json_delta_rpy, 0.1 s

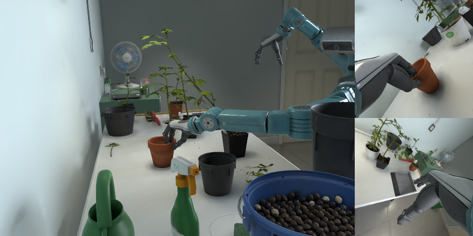R 539 16 352, 0 0 -100, 100 0 0, 96, tips 15 -12 123, 21 106 124, 4 106 125. L 642 613 93, 47 4 -88, -88 -8 -47, 5, tips 15 -33 124, 21 -52 125, 5 -54 125. Camera -123 1473 484, 63 -74 -24, -77 -64 -4

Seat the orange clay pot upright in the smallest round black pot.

{"left": {"grip": 0.00}}
